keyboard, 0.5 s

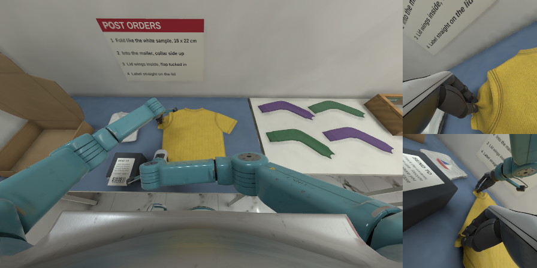R -171 596 227, -1 100 0, -7 0 100, 0, tips 15 37 125, 22 50 126, 5 50 125. L -236 595 492, -1 100 0, 52 1 -86, 0, tips 13 -36 125, 21 -48 125, 4 -48 125. Base. Camera 619, 0 83 56, 100 0 0

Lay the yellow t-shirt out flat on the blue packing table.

R> d1 f1 L> a2 f2
